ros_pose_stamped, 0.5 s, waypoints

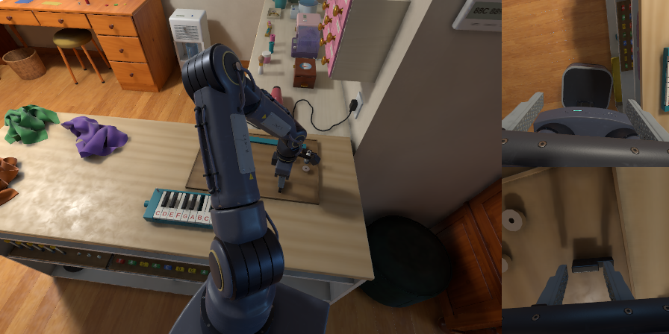R 83 -586 824, 0 0 -100, -7 100 0, 47. L 375 42 1175, 0 0 -100, 0 -100 0, 110. Base. Head -68 52. Camera 0 -72 1535, 23 -57 -79, -93 -37 0
right_pose: {position: {x: 0.0828, y: -0.5859, z: 0.8241}, orientation: {x: -0.034, y: 0.999, z: -0.002, w: 0.001}}
right_gripper: {position: 0.0468}
left_pose: {position: {x: 0.3748, y: 0.0424, z: 1.1747}, orientation: {x: -1.000, y: 0.000, z: 0.001, w: 0.001}}
left_gripper: {position: 0.1100}
base: {forward: 0.0000, left: 0.0000, turn_left: 0.000}
head: {pan: -1.190, tilt: 0.903}

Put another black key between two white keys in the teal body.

right_pose: {position: {x: 0.0836, y: -0.5856, z: 0.8162}, orientation: {x: -0.034, y: 0.999, z: -0.003, w: 0.001}}
right_gripper: {position: 0.0068}
left_pose: {position: {x: 0.3746, y: 0.0428, z: 1.1748}, orientation: {x: -1.000, y: 0.000, z: 0.000, w: 0.000}}
